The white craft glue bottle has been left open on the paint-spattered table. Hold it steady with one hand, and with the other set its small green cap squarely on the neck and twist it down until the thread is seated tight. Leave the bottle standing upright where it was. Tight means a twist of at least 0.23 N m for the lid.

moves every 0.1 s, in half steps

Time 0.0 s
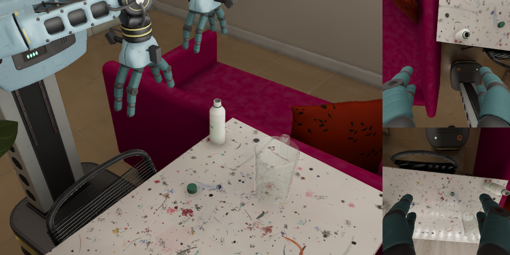C538 R469618427500600500561500579112t519434631i519566631m481566631r481434631e397575402 L504620497500600500439500421112t519566631i519434631m481434631r481566631e483577569

R497498499t500501500i500499500m500499500r500501500 L497498499t500499500i500501500m500501500r500499500
R498502501499500498500t500512500i500488500m500488500r500512500 L497498495500494500500t500488500i500512500m500512500r500488500
R498504505500498496500 L500500487500486500500
R501512513499494489500t500511500i500489500m500489500r500511500 L502500471500470500500t500489500i500511500m500511500r500489500
R505520520501492482500t500500499i500499500m500499500r500501500 L506500451501452502500t500489500i500511500m500511500r500489500
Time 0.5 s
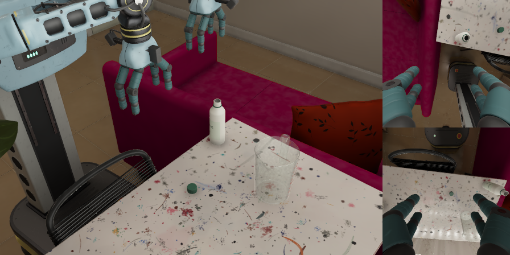C538 R469620428503600500560499580091t519447631i519554632m481554632r481446632e397575401 L505620494499600500448500415091t519553631i519446631m481446631r481554631e483576567

R509530529499488474500t500511501i500484501m500484501r500516501 L509502430501430502500t500489500i500511500m500511500r500489500
R511540534497486466500t500503500i500496500m500496500r500504500 L514504410501412502500t500489500i500511500m500511500r500489500
R515546542495482460500i500498499m500498499r500502499 L515508394501398502500t500501500i500500499m500500499r500500499e511468396
R516550548495480456500t500507500i500490500m500490500r500510500 L516510382500390500500t500490499i500515499m500515499r500485499
R517554552494480454500t500499499i500502499m500502499r500498499 L514516377498384501500t500496500i500504500m500504500r500496500
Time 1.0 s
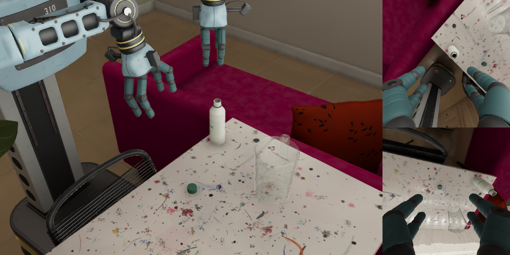C538 R473628436528596498549488587075t519454632i519545632m481545632r481455632e393578397 L508622474497600500510501400065t519541631i519459631m481459631r481541631e486571550

R518556553492480453500 L512522373498382501500i500505500m500505500r500495500
R519556555492480453500e498520492 L510532374496382502500
R520558557489478452500t500498500 L508540373496384502500
R520558557489478452500 L503552377496388500500
R518558558486480451500 L497564384496390500500
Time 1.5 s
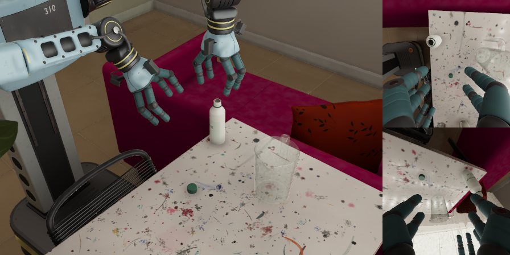C538 R479640446557582497531482593083t519450631i519550631m481550631r481450631e393583395 L510629449496600497579501439062t519539631i519461631m481461631r481539631e485572524

R518558558486482451500 L488576393496392500500
R520560557484482452500 L480584404496396500500
R520560557484484452500 L471592412497398497500e470542417
R520560557482484451500 L464600422497402497500e469542424
R520558557482486451500 L459602431497406497500
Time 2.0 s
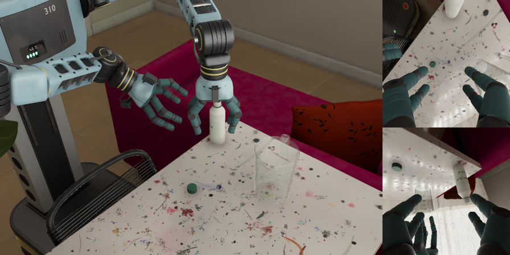C538 R484652457581559497514486598083t519450631i519550631m481550631r481450631e399594398 L506648430500600495600500506062t519539631i519461631m481461631r481539631e480580506

R521556554480488452500 L456604439495410498500
R520554553482490456500 L454600448495418498500e476558447
R518550549483492457500 L454594457495426498500e477556455
R517544543485494463500 L458582466497436499500e475552465
R514538535485496467500 L461570474497446499500e479548468
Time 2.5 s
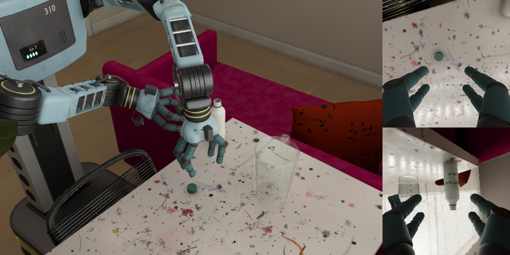C538 R488662467594533497505495600083t519450631i519550631m481550631r481450631e406609406 L498667420504600494582500557062t519539631i519461631m481461631r481539631e474590495

R511528528488496475500 L469554481497460499500e485542476
R506520522492498482500 L476538487497472499500e489534481
R502512514495498489500 L485522491499484498500
hold
L496502500500496500500
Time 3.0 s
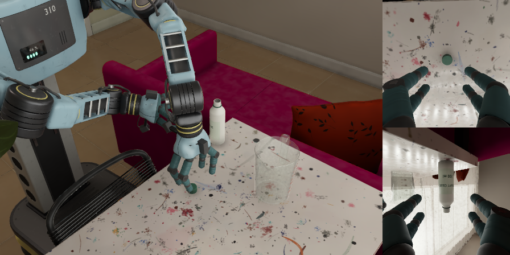C538 R490665471597523497503500600083t519450631i519550631m481550631r481450631e408616412 L494674418506600494572500570062t519539631i519461631m481461631r481539631e472596492

hold
hold
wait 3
L497498503
hold
hold
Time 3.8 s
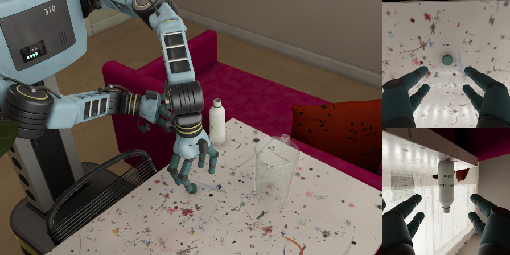C538 R490665471597523497503500600083t519450631i519550631m481550631r481450631e408616412 L494674418506600494571500570062t519539631i519461631m481461631r481539631e472595492

hold
R511502499t500505500i500495500m500495500r500505500 L498506501t500495500i500505500m500505500r500495500
R526506499 L500516500499500498500
R546510499t500505500i500495500m500495500r500505500e514502525 L501528502i500505500m500505500r500495500
R562514500t500505500i500495500m500495500r500505500 L503538501t500495500i500505500m500505500r500495500
R570516499500502500500t500505500i500495500m500495500r500505500 L501544502t500495500i500505500m500505500r500495500
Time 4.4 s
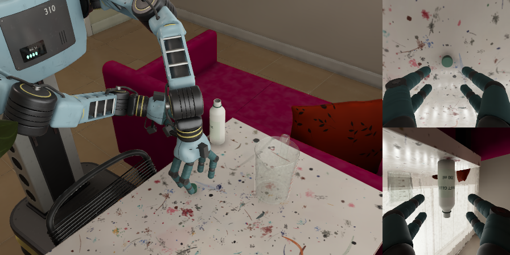C538 R496667470597522497503500600073t519456631i519545631m481545631r481455631e410616415 L494677418506600494571500570052t519534631i519466631m481466631r481534631e471598491

R570516499t500505500i500495500m500495500r500505500 L501546502t500495500i500505500m500505500r500495500
R561514498t500505500i500495500m500495500r500505500 L501540502t500494500i500505500m500505500r500495500
R550510499t500505500i500495500m500495500r500505500 L499532503t500494500i500505500m500505500r500495500
R535506499t500505500i500495500m500495500r500505500 L498522501t500494500i500505500m500505500r500495500
R522504501t500505500i500495500m500495500r500505500 L496514502t500494500i500505500m500505500r500495500
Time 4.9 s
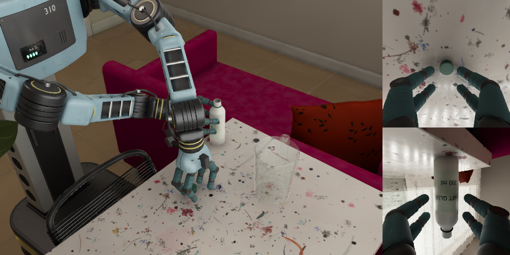C538 R508670470597522496504500600058t519463631i519538631m481538631r481462631e412619422 L495685418506600494571500570036t519525632i519473631m481473631r481527631e469604490

Rt500505500i500495500m500495500r500505500 L498508501t500494500i500506500m500506500r500495500
R504500500t500505500i500495500m500495500r500505500 Lt500494500i500506500m500506500r500494500
Rt500505500i500495500m500495500r500505500 Lt500494500i500506500m500506500r500495500
Rt500505500i500495500m500495500r500505500 Lt500494500i500506500m500506500r500495500
Rt500505500i500495500m500495500r500505500 Lt500499500i500501500m500506500r500494500
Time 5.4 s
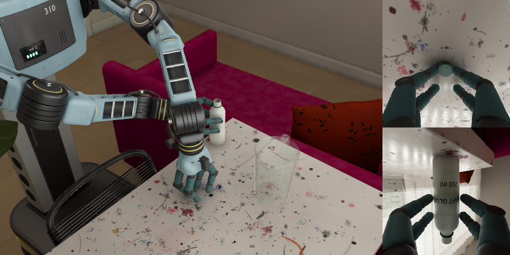C538 R510670470597522496504500600044t519471631i519531631m481531631r481469631e412619423 L495687418506600494571500570022t519517632i519479632m481481631r481520631e469605490

Rt500505500i500495500m500495500r500505500 Lm500506500r500495500
Rt500499500i500495500m500495500r500505500 Lt500500499m500506500r500495500
Rt500499500i500500499m500500499r500505500 Lm500506500r500495500
Rt500506498i500491498m500491498r500508498 Lm500506500r500495500
Rt500521494i500472490m500472490r500528490 Lm500506500r500495500
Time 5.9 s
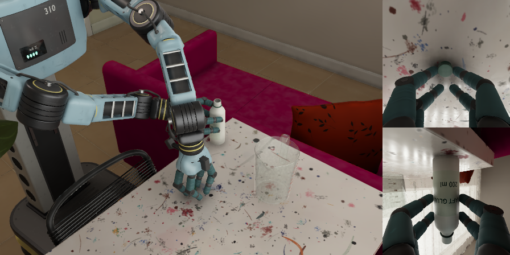C538 R510670470597522496504500600040t519472631i519528631m481529631r481473631e412619423 L495687418506600494571500570023t519518631i519479632m481489631r481513631e469605490

Rt500531487i500457478m500456478r500543477 Lm500506500r500495500
Rt500533484i500453472m500453472r500546471 Lm500505500r500495500
Rr500545472 Lr500494500
Rt500531486r500544473 Lt500494498i500511497m500509496r500491496
Rt500530486 Lt500481492i500529487m500526483r500475484
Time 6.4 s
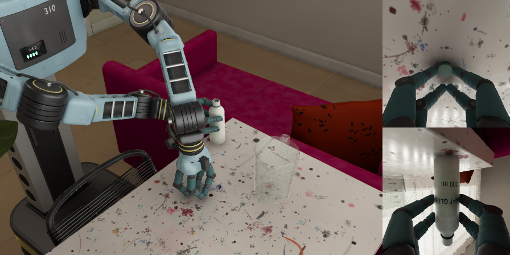C538 R510670470597522496504500600034t519476630i519526630m481526631r481477630e412619423 L495687418506600494571500570022t519518631i519479632m481494632r481507632e469605490

Lt500471484i500543473m500538467r500463469
R496498502 Lt500469481i500545468m500540462r500460464
Lt500470482i500545468m500540463
Lt500476488i500540475m500535472r500466473
Lt500482492i500533482m500529480r500472481
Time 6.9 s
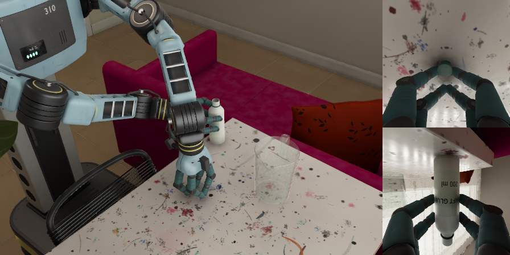C538 R510670470597522496504500600034t519476630i519526630m481526631r481477630e412619423 L495687418506600494571500570017t519514629i519481631m481496630r481505630e469605490

Lt500488496i500525489m500521487r500480488
Li500524489
Lm500521487r500480488
L497488503
L498472505500496500500
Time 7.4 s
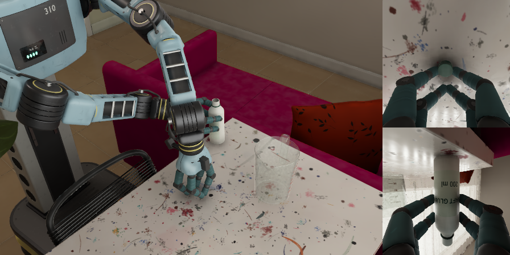C538 R510670470597523496504500600034t519476630i519526630m481526631r481477630e412619423 L495686418506600494571500570018t519516630i519481631m481496630r481506630e469604490

L501446513500488500500
L507416525500482500500
L514396544500476500500
L522386562500474500500t500483492i500528486m500525483r500475484
L530388579500472500500t500479490i500533482m500529479r500471480
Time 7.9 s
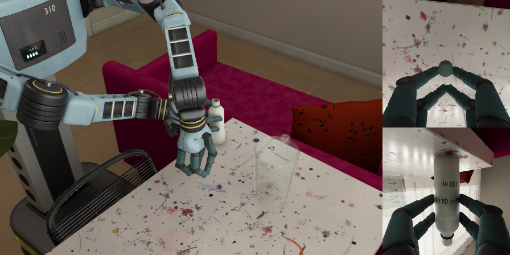C538 R510670470597522496504500600034t519476630i519526630m481526631r481477630e412619423 L497671423507600494562500578018t519516630i519481631m481496630r481506630e476590497

L536392591500474500500t500477488i500537478m500533475r500468476
L542402600501474502500t500474486i500540474m500536470r500465471
L547412606501474502500t500472484i500543470m500539466r500462467
L552424613503476501500t500471483i500545467m500540463r500461465
R497498499 L553436619503478501500
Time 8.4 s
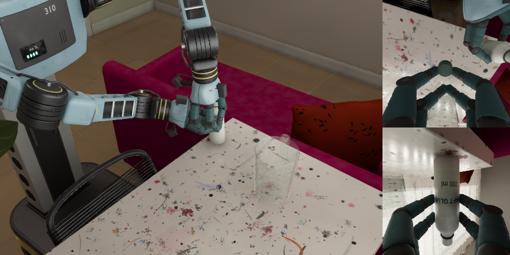C538 R510670470597522496504500600034t519476630i519526630m481526631r481477630e412619423 L506652443508600495547501588016t519514629i519481631m481496630r481505630e483574517

L551448620503480501500t500472484e522482609
L546460618503480501500e519494608
L537474604502484499500e512500593
L527484582502488499500e509504571
L514492555502492499500e506508546
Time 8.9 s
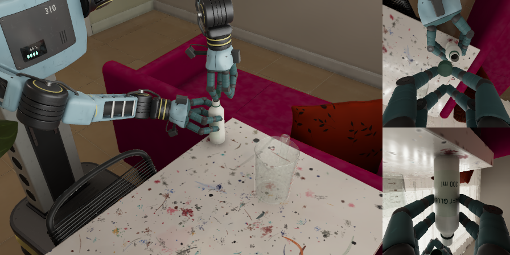C538 R510670470597523496504500600034t519476630i519526630m481526631r481477630e412619422 L515644465509600496536500593016t519514629i519482631m481496630r481505630e487572538

hold
Lt500477488i500540474m500535471r500466473
Lt500482492i500533482m500529480r500472481
Lt500488496i500525489m500521487r500480488
L498498501i500524489
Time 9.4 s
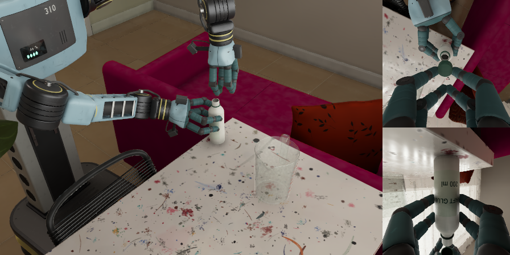C538 R510670470597523496504500600034t519476630i519526630m481525630r481477630e412619422 L516644469509600497534500594017t519515630i519481631m481496630r481506630e487572541

hold
L495502503497500499500
L492508502
L489518501495500498500
L489524501495500498500
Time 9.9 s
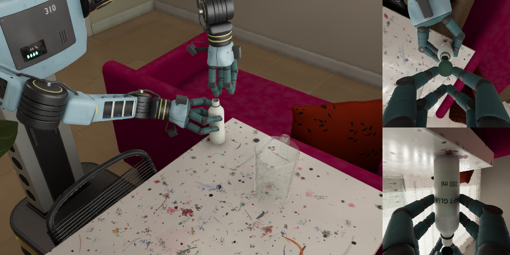C538 R510670470597523496504500600034t519476630i519526630m481525630r481477630e412619422 L516645469509599496534501594018t519516630i519482631m481496630r481506630e487573542

L492526502495500498500
L492524502e507518506
L496520500e508522503
L496520500499500498500e508524503
L498518501
